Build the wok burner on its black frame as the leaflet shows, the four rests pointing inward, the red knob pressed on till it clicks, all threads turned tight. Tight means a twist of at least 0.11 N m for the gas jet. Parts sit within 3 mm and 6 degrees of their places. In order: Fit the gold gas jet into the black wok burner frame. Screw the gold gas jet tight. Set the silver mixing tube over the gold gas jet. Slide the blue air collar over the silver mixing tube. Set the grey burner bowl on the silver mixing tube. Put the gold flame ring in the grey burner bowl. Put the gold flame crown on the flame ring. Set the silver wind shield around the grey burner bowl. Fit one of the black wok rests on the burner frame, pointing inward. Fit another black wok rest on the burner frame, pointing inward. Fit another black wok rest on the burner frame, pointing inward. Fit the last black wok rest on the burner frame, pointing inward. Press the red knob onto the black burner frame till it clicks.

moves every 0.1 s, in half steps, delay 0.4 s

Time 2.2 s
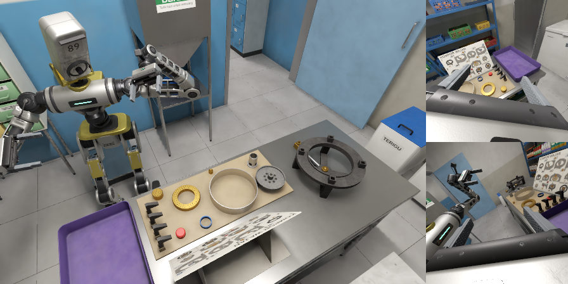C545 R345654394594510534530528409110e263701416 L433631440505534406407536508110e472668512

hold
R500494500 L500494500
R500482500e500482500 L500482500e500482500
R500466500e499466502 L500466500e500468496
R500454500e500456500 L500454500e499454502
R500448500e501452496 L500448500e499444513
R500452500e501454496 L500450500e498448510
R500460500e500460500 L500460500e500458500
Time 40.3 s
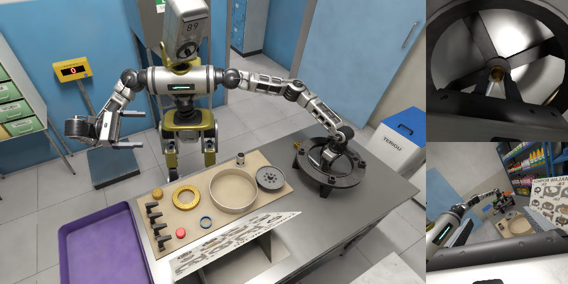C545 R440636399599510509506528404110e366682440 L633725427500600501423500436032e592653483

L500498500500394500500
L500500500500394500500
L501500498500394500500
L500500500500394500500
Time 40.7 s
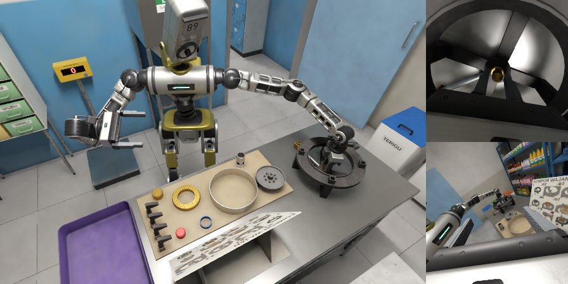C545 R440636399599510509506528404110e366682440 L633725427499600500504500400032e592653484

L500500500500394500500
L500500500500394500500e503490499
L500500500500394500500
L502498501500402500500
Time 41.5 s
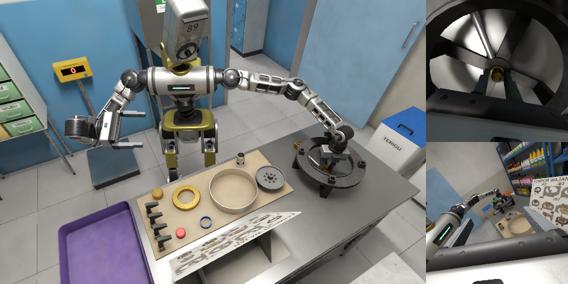C545 R439636399599510509506528404110e366682440 L633725427500600499600500509032e592651484

hold
L502500501500500500500
hold
hold
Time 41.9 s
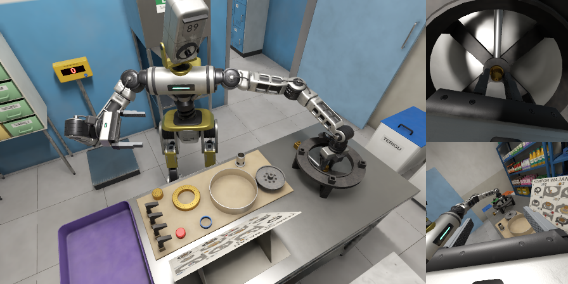C545 R440636399599510509506528404110e366682440 L633725427500600500596500527032e592651484

hold
L500500500500546500500
L500500500500590500500
L500500500500604500500
L500500500500606500500
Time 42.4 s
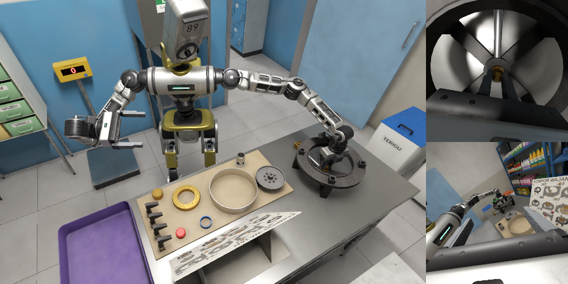C545 R439636399599510509506528404110e366682440 L633725427500600500596500527020e592651484

L500500500500606500500
L500500500500606500500
L500500500500606500500
L500500500500606500500
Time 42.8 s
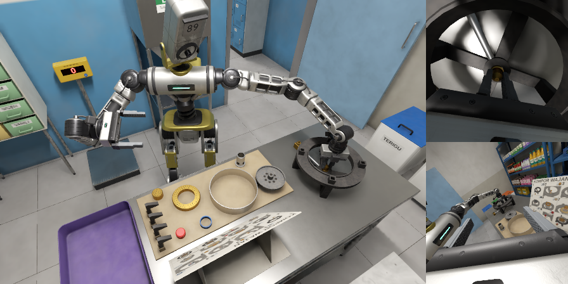C545 R440636399599510509506528404110e366682440 L633725427500600499596500473020e592651484

L499500502500606500500
L499500502500606500500
L499500502503608499500
L499500502503608499500
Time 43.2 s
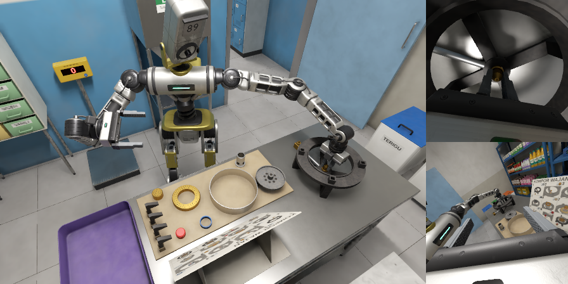C545 R440636399599510509506528404110e366682440 L633725427499600499547500412020e592652484

L499500502500606500500
L501500503500606500500
L501500503502606501500
L501500503502606501500
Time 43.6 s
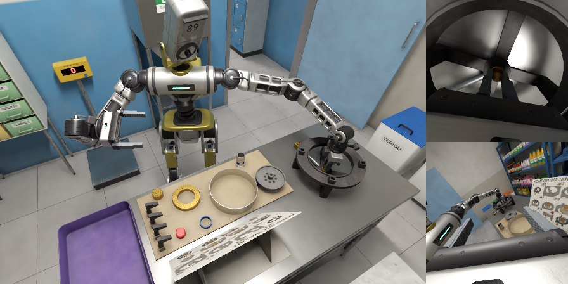C545 R440636399599510509506528404110e366682440 L633725427499600500467500405020e592652483

L501500503501606498500
L501500503501606498500
L501500503502606501500
L501500503502606501500
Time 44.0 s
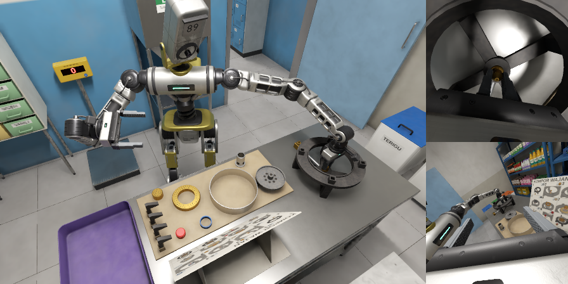C545 R439636399599510509506528404110e366682440 L633725427499600500405500468020e592652483

L502500501501606498500
L502500501501606498500
L502500501500606500500
L502500501500606500500
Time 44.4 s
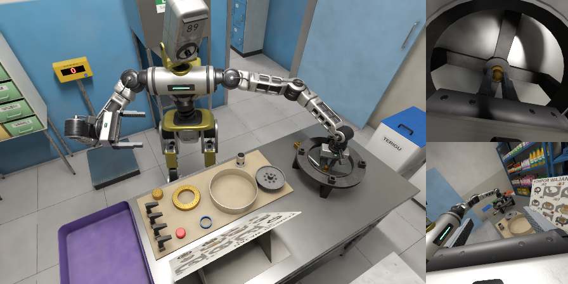C545 R439636399599510509506528404110e366682440 L633725427500600500412500547020e592652483

L502500501501606498500
L502500501501606498500
L502500501501606498500
L502500501500600500512
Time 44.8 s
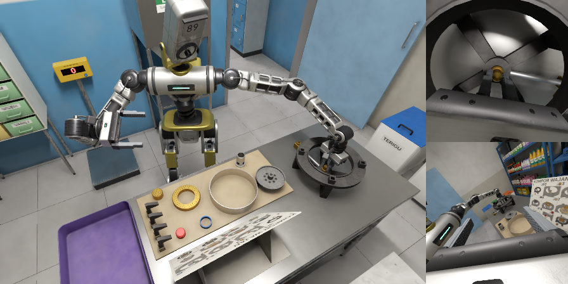C545 R439636399599510509506528404110e366682440 L633725427500600500464500593020e592652484

L502500501500562500500
L500500500501520498500
L499500497
L499500497500494500500
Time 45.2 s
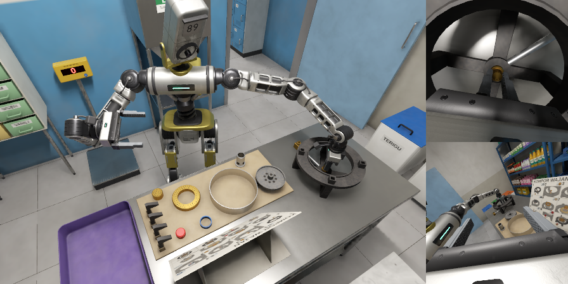C545 R439636399599510509506528404110e366682440 L633725427501600499543500590020e592652484

L499500497500458500500
L500500500500418500500
L500500500500402500500
L500500500500400500500
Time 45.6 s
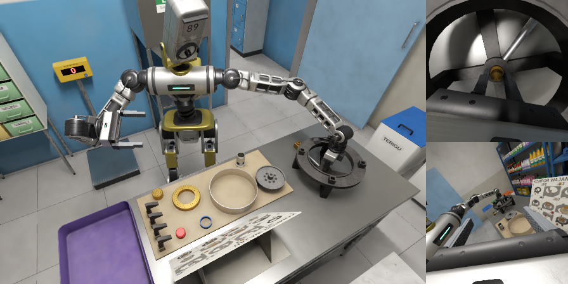C545 R440636399599510509506528404110e366682440 L633725427501600499566500575032e592652484

L500500500498400499500
L501500503498400499500
L499500502499400502500
L500500500499400502500
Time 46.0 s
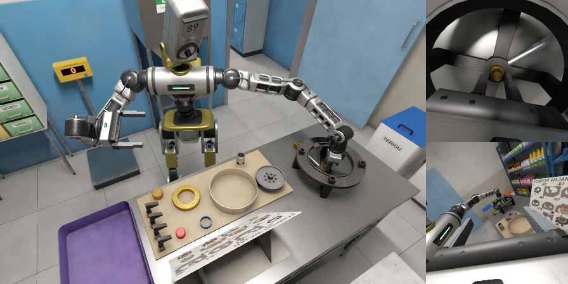C545 R440636399599510509506528404110e366682440 L633725427501600500511500599032e592652484

L500500500500400500500
L500500500500398500500
L500500500500398500500
L500500500500400500500
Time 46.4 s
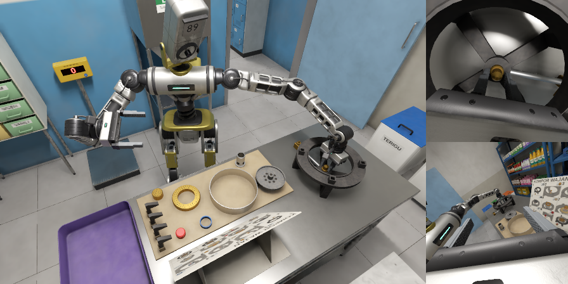C545 R440636399599510509506528404110e366682440 L633725427500600500439500579032e592653483

L500500500500400500500
L500500500500400500500
L500498500501400498500
L500498500500400500500
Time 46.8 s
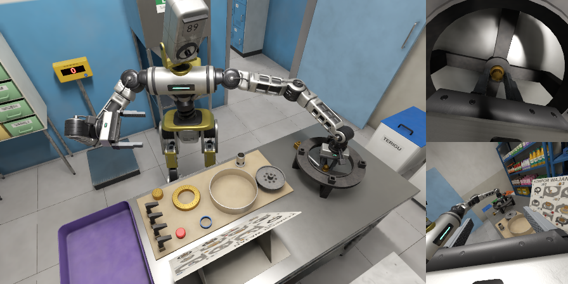C545 R440636399599510509506528404110e366682440 L633725427500600501401500514032e592653483

L500500500498400499500
L500500500500400500500
L500500500500400500500
L500500500500400500500
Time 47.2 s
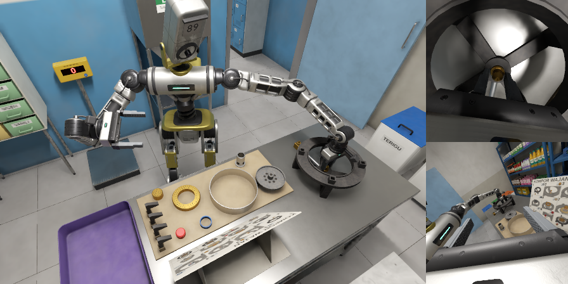C545 R440636399599510509506528404110e366682440 L633725427499600501419500441032e592653483

L500500500500400500500
L500500500500400500500
L500500500500400500500
L500500500500400500500
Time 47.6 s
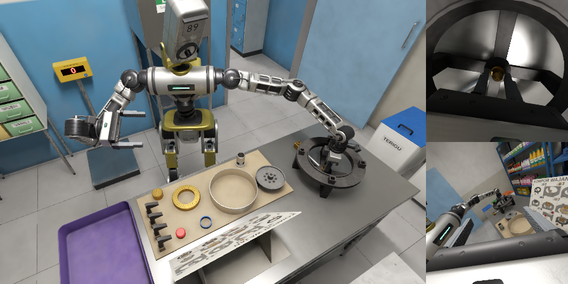C545 R440636399599510509506528404110e366682440 L633725427499600500483500401032e592653483

L500500500500400500500
L500500500500400500500
L500500500500400500500
L500500500500406500500
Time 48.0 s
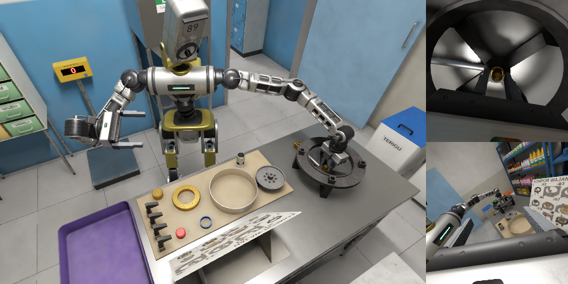C545 R440636399599510509506528404110e366682440 L633725427499600500548500412032e592653484

L500500500500442500500
L500500500500480500500
hold
L500500500500500500468
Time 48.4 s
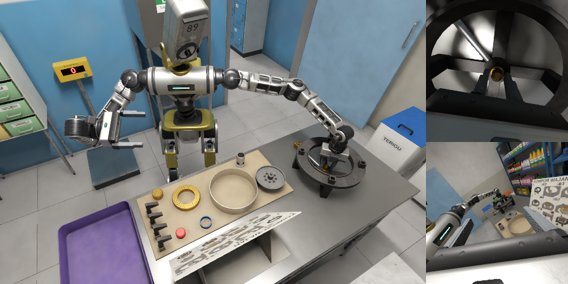C545 R440636399599510509506528404110e366682440 L633725427500600499598500479032e592652484

hold
hold
hold
hold
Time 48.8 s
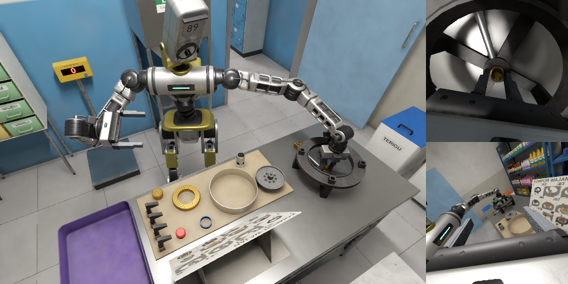C545 R440636399599510509506528404110e366682440 L633725427500600499600500496032e592652484

hold
L500500500500546500500
L500500500500590500500
L500500500500602500500
L500500500500602500500
L500500500500604500500
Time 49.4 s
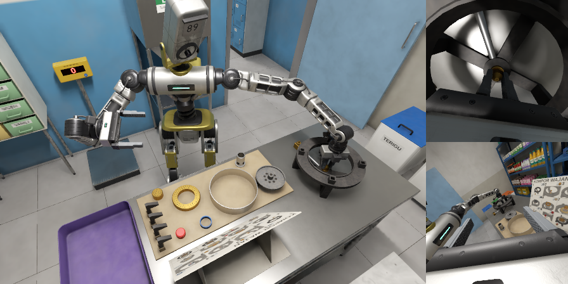C545 R439636399599510509506528404110e366682440 L633725427500600499600500491020e592652484

L500500500500604500500
L500500500500604500500
L500500500500604500500
L499500502500604500500e501494496
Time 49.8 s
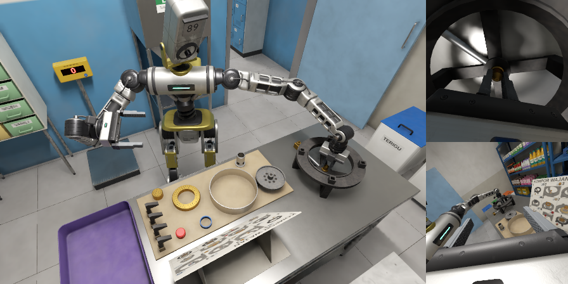C545 R440636399599510509506528404110e366682440 L633725427499600499565500424020e592653484

L499500502500604500500
R500500500 L499500502501604498500
L499500502501606498500
L499500502502606501500
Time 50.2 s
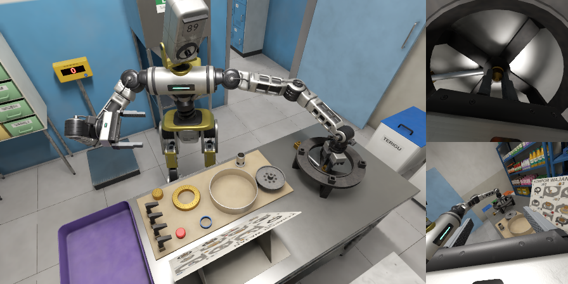C545 R440636399599510509506528404110e366682440 L633725427499600500490500400020e592652483

L501500503502604501500
L501500503502604501500
L501500503501604498500
L501500503501604498500
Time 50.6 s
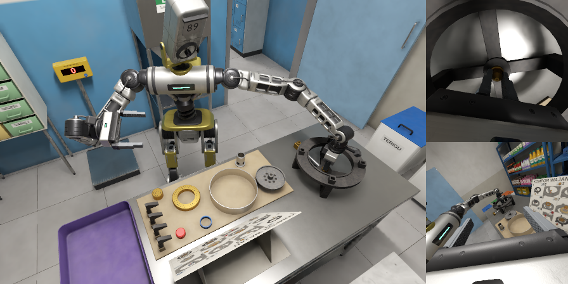C545 R440636399599510509506528404110e366682440 L633725427500600500422500438020e592652483

L501500503500598500500
L501500498500562500500
L499500497500522500500
hold
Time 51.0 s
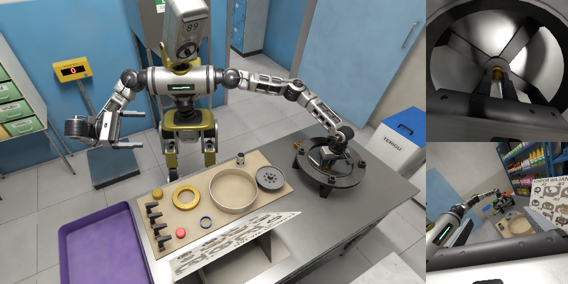C545 R439636399599510509506528404110e366682440 L633725427500600501401500512021e592652483

hold
hold
L499500497500520500500
L499500497500536500500
